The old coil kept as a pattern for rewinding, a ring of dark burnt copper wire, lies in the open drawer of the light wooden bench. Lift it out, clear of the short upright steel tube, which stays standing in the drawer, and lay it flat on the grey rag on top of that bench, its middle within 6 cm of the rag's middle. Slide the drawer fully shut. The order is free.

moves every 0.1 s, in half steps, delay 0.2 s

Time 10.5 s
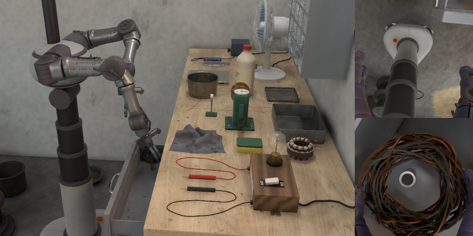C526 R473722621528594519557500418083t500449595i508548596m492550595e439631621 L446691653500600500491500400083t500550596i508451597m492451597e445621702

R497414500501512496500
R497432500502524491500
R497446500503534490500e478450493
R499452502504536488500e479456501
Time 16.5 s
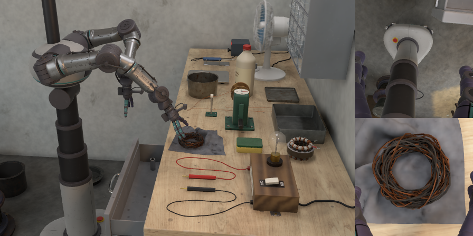C526 R504692609557582489484498401083t500448594i508551595m492552595e437621614 L446691653500600500491500400083t500550596i508451597m492451597e445621702

R420504460479474501500i500495500m500494500
R413504455477472500500t500502500i500495500e494490556
R412504454476470499500t500502500i500496500m500496500e495494529
R412504454474470500500t500503500i500495500m500495500e497494500
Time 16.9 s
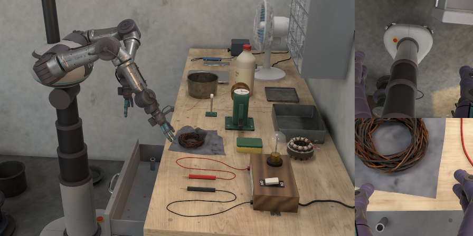C526 R490693603558581489500486401074t500456596i508541597m492541597e435614624 L446691653500600500491500400083t500550596i508451597m492451597e445621702

R412504454474468500500t500504500i500495500m500495500e499494479
R413506455474468500500t500504500i500495500m500495500e502500471
R412506457474470500500t500504500i500495500m500495500e507514475
R410506455476470502500t500503500i500495500m500495500e510526475
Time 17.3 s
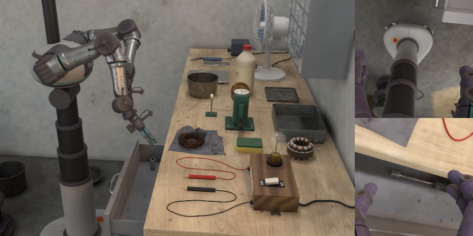C526 R472694593561578487522468408064t500460596i508535597m492535597e435613626 L446691653500600500491500400083t500550596i508451597m492451597e445621702

R410506455476468502500t500504500i500495500m500495500e512536469
R413506455474468500500t500504500i500495500m500495500e512544459
R415508456476468499500t500504500i500495500m500495500e509550446
R418514462477468500500t500504500i500495500m500495500e504562442
